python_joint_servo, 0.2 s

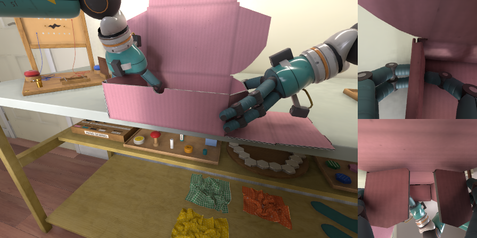R joints 74 47 -48 91 -69 52 32, 521 33 816, -6 87 -50, -100 -7 0, 126, tips 0 -89 136, 12 86 139, -12 90 136. L joints 73 71 -49 115 -127 76 -28, 573 251 795, 48 1 -88, 1 -100 -1, 15, tips 0 18 129, 12 -14 129, -12 -14 130. Torso joints 381. Base. Head 17 25. Camera 183 27 936, 86 26 -43, 29 -96 0
right.servo_j([1.299, 0.814, -0.840, 1.585, -1.209, 0.908, 0.564])
right.gripper.move(0.126)
right.move_thumb(0.000, -0.089, 0.136)
right.move_index(0.012, 0.086, 0.139)
right.move_middle(-0.012, 0.090, 0.136)
left.servo_j([1.276, 1.234, -0.860, 2.000, -2.222, 1.332, -0.486])
left.gripper.move(0.015)
left.move_thumb(0.000, 0.018, 0.129)
left.move_index(0.012, -0.014, 0.129)
left.move_middle(-0.012, -0.014, 0.130)
torso.move(0.381)
base.move(0.000, 0.000, 0.000)
head.move(0.296, 0.445)

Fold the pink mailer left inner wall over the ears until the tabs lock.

right.servo_j([1.300, 0.810, -0.841, 1.580, -1.206, 0.911, 0.563])
right.move_thumb(0.000, -0.086, 0.138)
right.move_index(0.012, 0.083, 0.141)
right.move_middle(-0.012, 0.088, 0.137)
left.servo_j([1.274, 1.239, -0.860, 2.007, -2.228, 1.326, -0.490])
left.gripper.move(0.012)
left.move_thumb(0.000, 0.015, 0.129)
left.move_index(0.012, -0.013, 0.129)
left.move_middle(-0.012, -0.013, 0.129)
head.move(0.294, 0.445)
